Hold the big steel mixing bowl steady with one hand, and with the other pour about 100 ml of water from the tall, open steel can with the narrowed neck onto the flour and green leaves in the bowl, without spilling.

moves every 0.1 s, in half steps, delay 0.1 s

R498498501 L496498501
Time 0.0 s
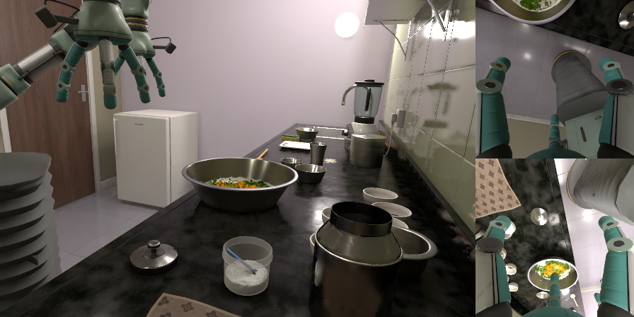C513 R440510393499600500458499591142t500418647i571541647m429541647e415464329 L431511466500600500543500410142t500582647i571459647m429459647e378469508

hold
hold
hold
R496496501
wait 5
R498498499
R501496496501500498500
R507492489503498497500
R513486481504496493500
R519482468506494491500
R526478457507492487500e476506465
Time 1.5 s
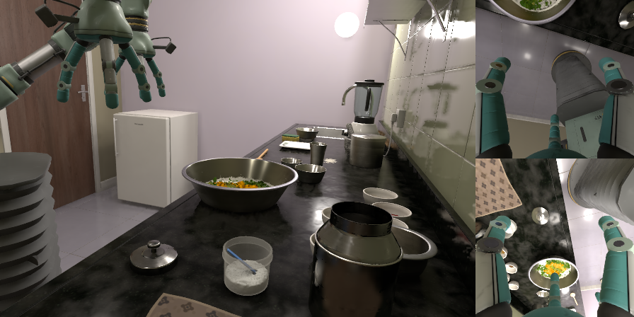C513 R442509392502600502457499590142t500418647i571541647m429541647e414465326 L431511466500600500543500410142t500582647i571459647m429459647e378469508

R533476445508490486500e470510457
R538472434509488482500e464514449
R541472422509486480500e461522442 L498498501
R544472410510486478500e459530435
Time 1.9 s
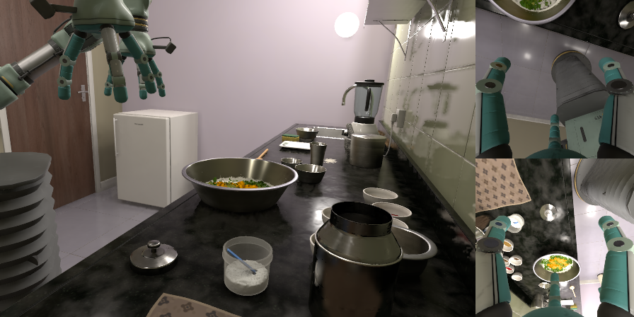C513 R448506383509599507452498587142t500418647i571541647m429541647e409467318 L431511466500600500543500410142t500582647i571459647m429459647e378469508

R545474400510482476500e458538433
R545478390509480473500e457546429
R546484382510478471500e457556429
R547494376508474471500e461566430
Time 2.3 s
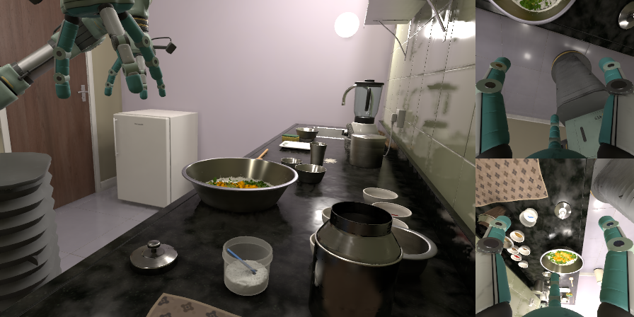C513 R456502367521597515443500582142t500418647i571541647m429541647e401474307 L432511466500600500543500410142t500582647i571459647m429459647e378469508

R548504374506472470500e466574433
R547516376502470469500
R546526380499466471500
R548540389497464470500
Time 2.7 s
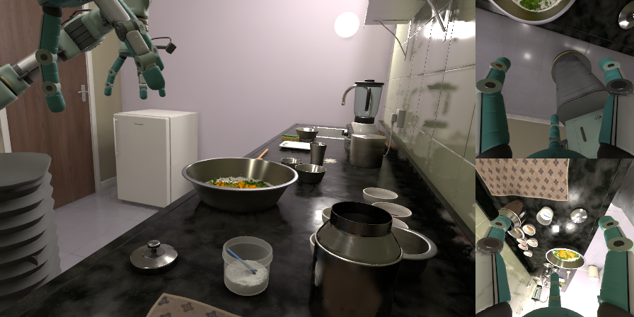C513 R464503347533591523432507573142t500418647i571541647m429541647e396487296 L432511466500600500543500410142t500582647i571459647m429459647e378470508

R551550402495460472500
R553560417491456471500e511598472
R557566432489454472500e519596482
R562568452485450471500e531592494
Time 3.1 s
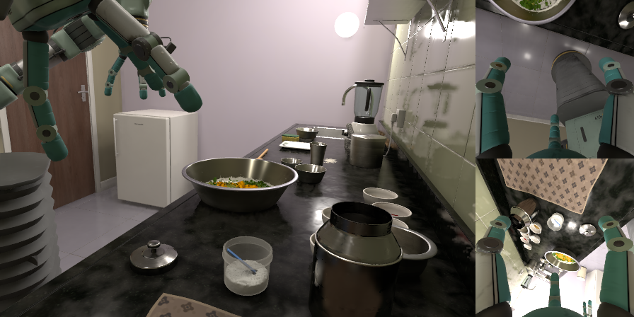C513 R474513330542585530418522553142t500418647i571541647m429541647e397504290 L432511466500600500543500410142t500582647i571459647m429459647e378470508

R565568472483448471500e543594501
R569566491479446470500e552586514
R570560508477444469500e560576522
R572554525473444470500e566566532 Le505502495
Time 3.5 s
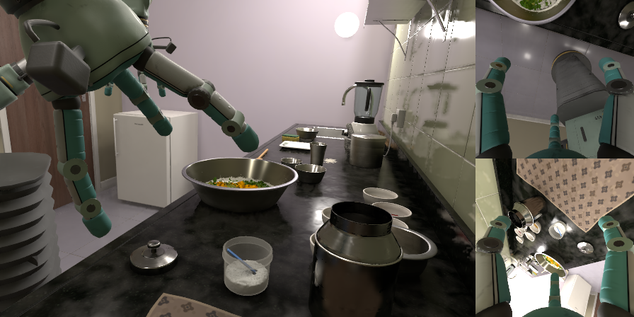C513 R484522327546582535412537529142t500418647i571541647m429541647e404517291 L432511466500600500543500410142t500582647i571459647m429459647e378470508

R573546538471444470500e569558537
R572532550469444469500e571544545 Le503502497
R569520560467444469500e574532548
R564508564466446471500e571520552
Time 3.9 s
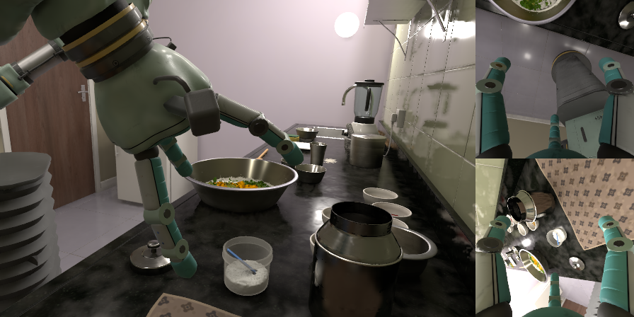C513 R496530333547580537415553494142t500418647i571541647m429541647e414525297 L432511466500600500543500410142t500582647i571459647m429459647e378470509

R559498565466448471500e567512553
R554490564468452471500e561502551
R548484562468456473500e554496547
R541480558471462476500e548490544
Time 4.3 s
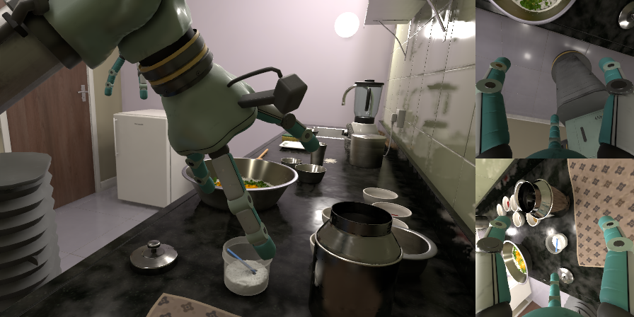C513 R506530343549579537431561462142t500418647i571541647m429541647e424526305 L432511466500600500543500410142t500582647i571459647m429459647e378469509

R536478553473466478500e541490540
R530476545476472479500
R523476537480476482500
R517480529483482487500
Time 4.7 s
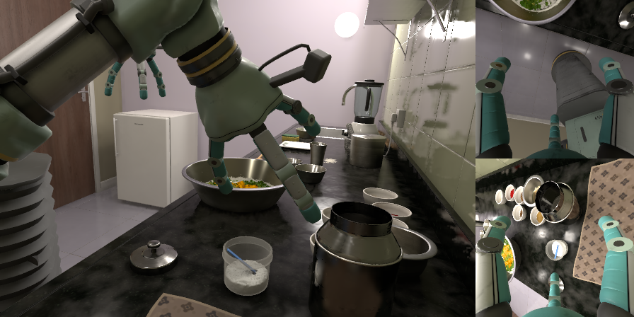C513 R513527351552578534449561439142t500418647i571541647m429541647e430524311 L432511466500600500543500410142t500582647i571459647m429459647e378469508

R511484521488486491500
R504488516491492494500
hold
hold
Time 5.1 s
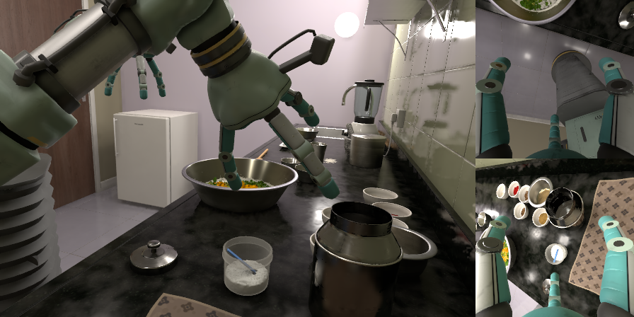C513 R514525354554578533455559433142t500418647i571541647m429541647e431523313 L432511466500600500543500410142t500582647i571459647m429459647e378469508

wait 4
R496494501
R493494502
hold
hold
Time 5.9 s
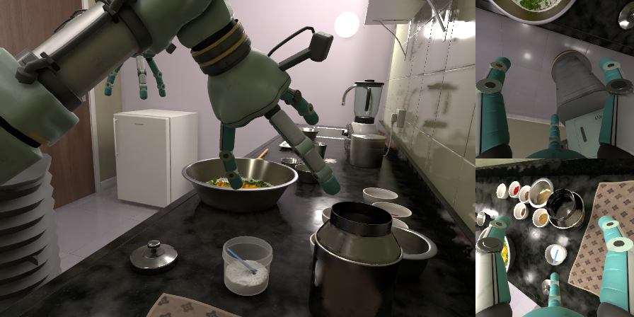C513 R514525354554578533455559433142t500418647i571541647m429541647e431523313 L432511466500600500543500410142t500582647i571459647m429459647e378469508

hold
hold
R507500504497500503500 L505502512499496498500t500492500i493504500m507504500
R520504509492500506500 L515506522497492497500t500488500i489506500m511506500
R537510516485498509500 L529514539495484495500t500489500i490506500m510506500
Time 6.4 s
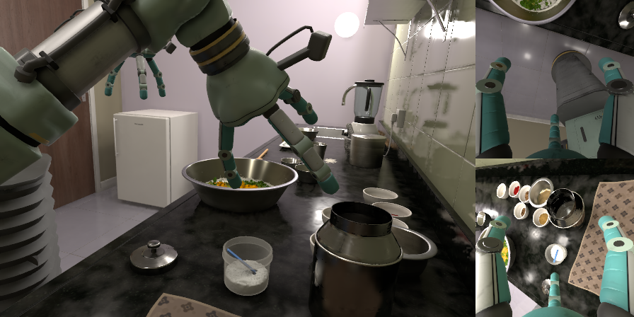C513 R515525354553578532455558433142t500418647i571541647m429541647e433522314 L432511466500600500544500410138t500577647i566462647m434462647e378470509

R548516523478498513500 L542524552494478492500t500492500i491505500m509505500
R555522525473498516500 L552534563490472489500t500494500i490506500m510506500
R559530526468500519500e554442595 L558542571489466487500t500495500i490506500m510506500
R556534523466500520500e550436602 L559550573489462487500t500494500i491505500m509505500
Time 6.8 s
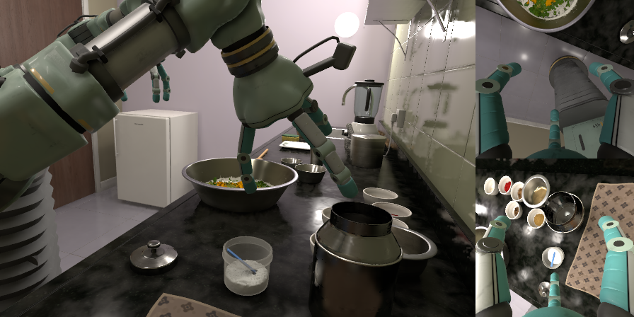C513 R523529357547585524452547426142t500418647i571541647m429541647e440516326 L439515474505600496554494416110t500565647i554469647m446469647e379476514

R551538518463500521500e545440613 L556556571487460486500t500493500i490506500m510506500
R539536510466500518500e542448608 L552562563487460486500t500492500i490506500m510506500
R529534508469500517500e531460603 L545568555488460484500t500492500i490506500m510506500
R517526505476500512500e523470585 L539574549490460485500t500491500i496502500m504502500
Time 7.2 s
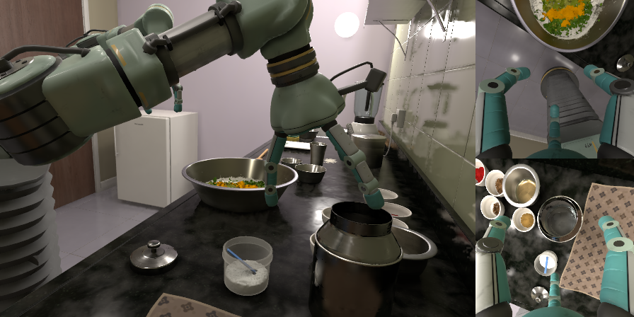C513 R531537359535593505447524418142t500418647i571541647m429541647e446507341 L450526486514599491572483432083t500555647i540477647m460477647e380485522

R510518503483500508500 L533576542488460484500t500491500i496502500m504502500
L524582535487460486500t500492500i497502500m503502500
R498502499495500503500 L518586525487460486500t500498499i495503499m505503499
L512582518489464487500t500487498i481511495m519511495
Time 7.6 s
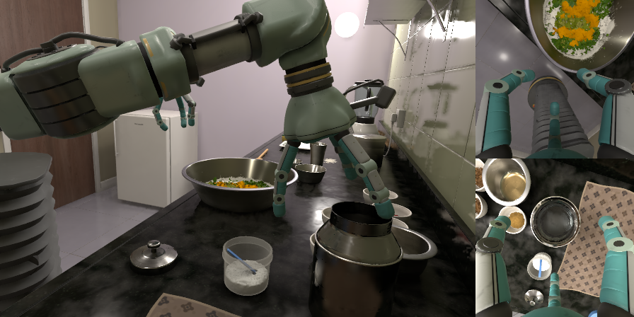C513 R533539359532595499447517417142t500418647i571541647m429541647e448505348 L455537491523597489582475448071t500546647i537479647m463479647e379497530

L507576512491468487500t500497499i497502499m503502499
L502560509492474492500t500488498i490506497m510506497
L499544504493480494500t500502501i509495502m491495502
L498526501
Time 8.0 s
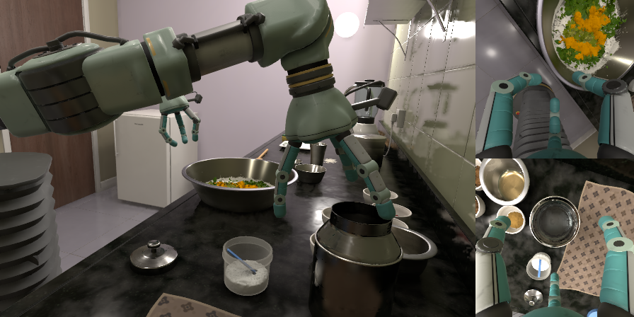C513 R533539359531595498447516417142t500418647i571541647m429541647e448505349 L457549493530595489588467465048t500536645i526485644m474485644e378506534

hold
hold
Li502499500m498499500
R493498502
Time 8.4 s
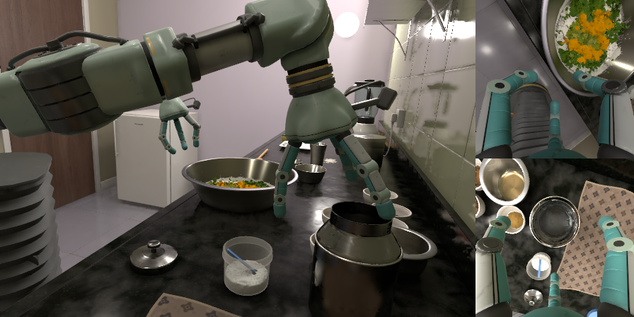C513 R533539359531595498447516417142t500418647i571541647m429541647e448505349 L457551493532594488589466468066t500541647i536480646m465480646e378508535

hold
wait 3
L496496501
L495494503
R494496500
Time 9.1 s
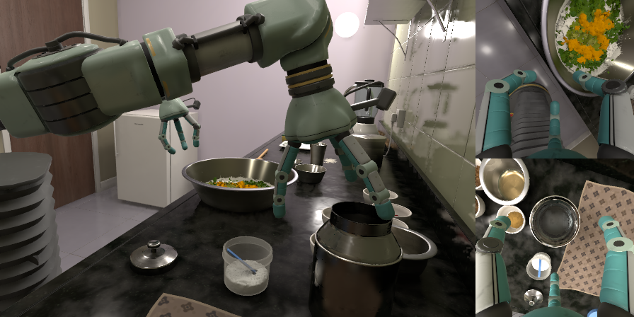C513 R533539359531595498447516417142t500418647i571541647m429541647e448505349 L457551493532594488589466468066t500541647i536479646m464479646e378508535

hold
hold
hold
R500512500 L501510496
R504528499 L508526494
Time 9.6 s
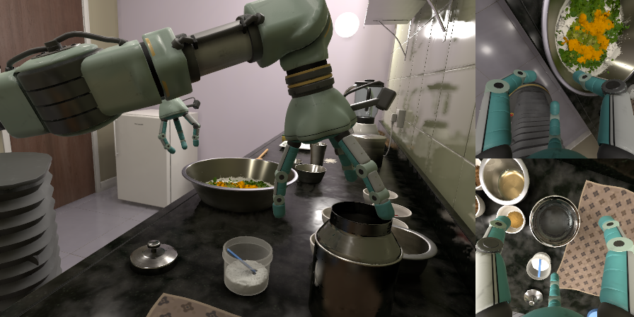C513 R533539359531595498447516417142t500418647i571541647m429541647e448505349 L457551493532594488589466468066t500541647i536479646m464479646e378508535

R511548499 L515542491
R515560498 L519552492
R519566499 L519558492
R519566499 L519560492
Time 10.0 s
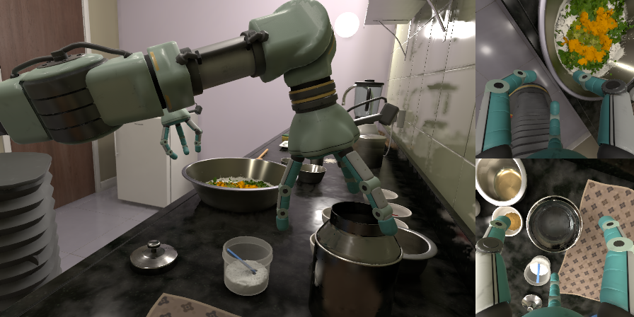C513 R535547359531595498446515417142t500418647i571541647m429541647e449510350 L459558492532594488589466468067t500541647i536479646m464479646e380512534

R516562500 L517556492
R513554499 L514548493501500498500
R508542500 L509538496
R504530501 L507526498
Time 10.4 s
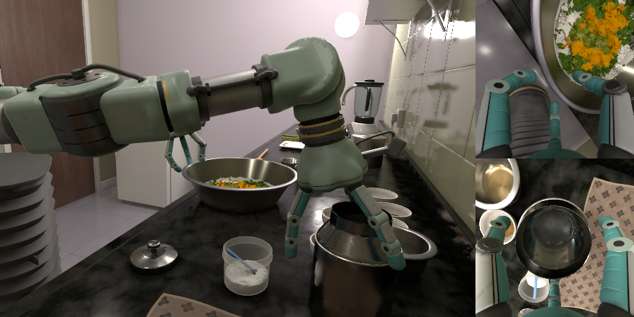C513 R539557359531595498446516417142t500418647i571541647m429541647e451513356 L462567491532594488589466468067t500541647i536479646m464479646e382517532

hold
L500506500
hold
hold
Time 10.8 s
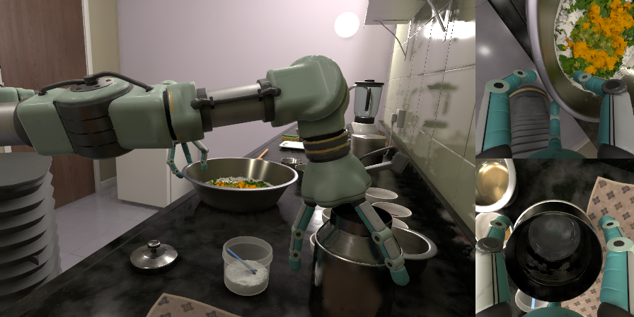C513 R540560359531595498447516417142t500418647i571541647m429541647e452514358 L463570491532594489588466468067t500541647i536479646m464479646e383519532

hold
R491498502
hold
R489498501
hold
R487498501
